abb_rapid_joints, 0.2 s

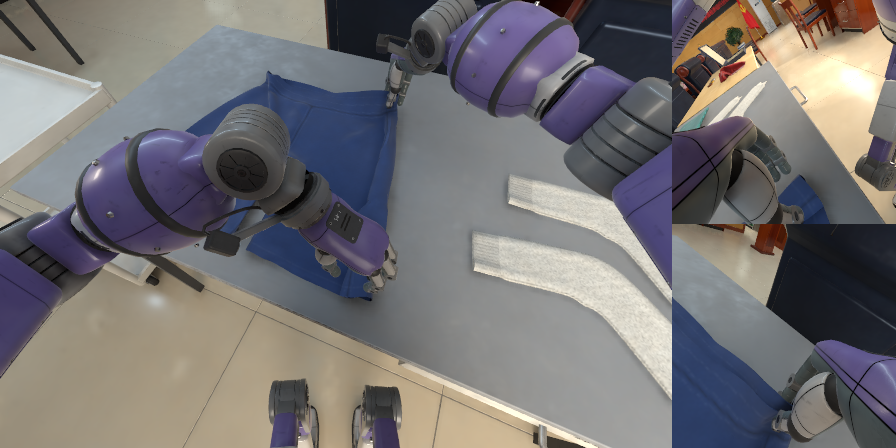R joints 106 24 -75 59 -127 55 -134, 731 -122 803, 1 14 -99, 100 -7 0, 0, tips 13 38 124, 22 49 125, 3 48 126, -12 47 122. L joints 78 33 -60 129 81 -78 -28, 306 -24 820, -2 -5 -100, 35 93 -6, 36, tips 15 -21 124, 21 -73 125, 4 -72 125, -13 -73 122. Torso joints 327. Base. Head 0 60. Camera 180 0 1190, 50 0 -87, 0 -100 0
T_ROB_R: MoveAbsJ [105.6,23.9,-74.7,59.4,-127.4,55.3,-133.6], vmax, fine, tool0;
T_ROB_R: g_MoveTo 0.0;
T_ROB_R: Set_thumb [13.5,38.0,124.4];
T_ROB_R: Set_index [21.8,48.7,125.1];
T_ROB_R: Set_middle [3.4,48.3,125.8];
T_ROB_R: Set_ring [-12.3,46.9,121.9];
T_ROB_L: MoveAbsJ [78.3,32.6,-59.5,129.0,81.0,-78.2,-28.2], vmax, fine, tool0;
T_ROB_L: g_MoveTo 36.3;
T_ROB_L: Set_thumb [14.9,-21.1,124.3];
T_ROB_L: Set_index [21.0,-72.5,125.4];
T_ROB_L: Set_middle [3.9,-72.3,125.4];
T_ROB_L: Set_ring [-12.9,-72.5,122.1];
Set_torso [327.1];
Set_base [0.0,0.0,0.0];
Set_head [-0.1,60.1];

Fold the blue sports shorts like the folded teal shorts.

T_ROB_R: g_MoveTo 0.4;
T_ROB_R: Set_thumb [21.6,82.3,97.4];
T_ROB_R: Set_index [17.0,21.3,109.9];
T_ROB_R: Set_middle [5.9,33.5,117.0];
T_ROB_R: Set_ring [-12.3,47.6,121.9];
T_ROB_L: MoveAbsJ [75.7,33.3,-60.6,127.8,79.0,-76.1,-31.0], vmax, fine, tool0;
T_ROB_L: Set_thumb [15.0,-21.0,124.3];
T_ROB_L: Set_index [20.4,-72.4,124.9];
T_ROB_L: Set_middle [4.0,-71.8,125.2];
T_ROB_L: Set_ring [-12.9,-72.6,122.0];
Set_head [-0.1,60.0];
